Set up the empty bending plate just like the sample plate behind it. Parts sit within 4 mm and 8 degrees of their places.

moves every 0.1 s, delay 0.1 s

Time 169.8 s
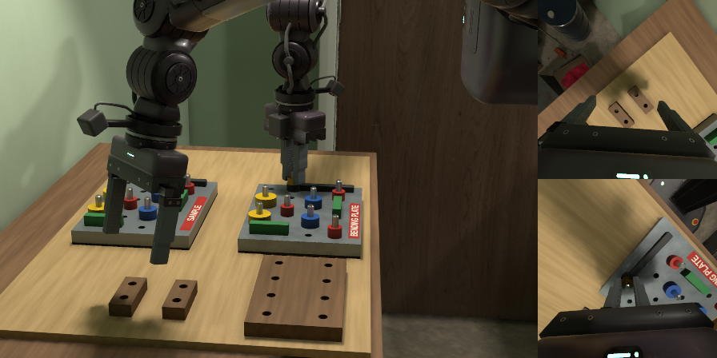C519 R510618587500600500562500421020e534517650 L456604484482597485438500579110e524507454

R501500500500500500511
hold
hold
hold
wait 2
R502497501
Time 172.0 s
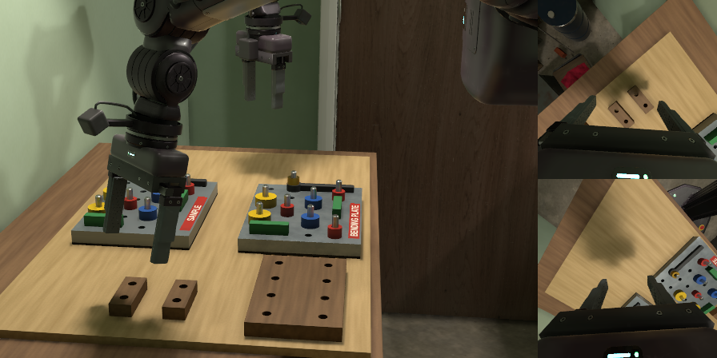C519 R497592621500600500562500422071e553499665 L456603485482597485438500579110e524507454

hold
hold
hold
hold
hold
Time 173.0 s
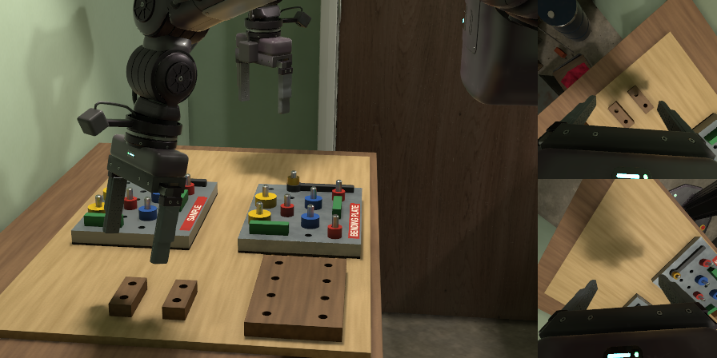C519 R497592621500600500562500422110e553500665 L456603485482597485438500579110e524507454

done
